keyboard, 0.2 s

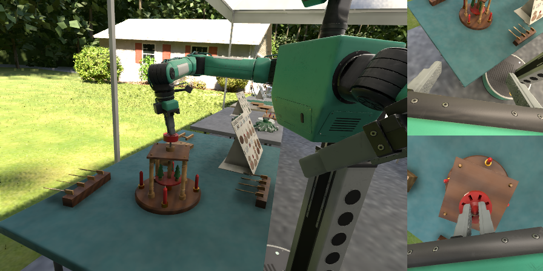R -105 237 790, 18 98 11, 53 0 -85, 12. L 172 85 223, -32 66 68, 91 1 42, 110. Base. Camera 515, 2 30 95, 100 -8 0

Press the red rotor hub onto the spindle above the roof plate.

R> d1 f8 x12 L> d1
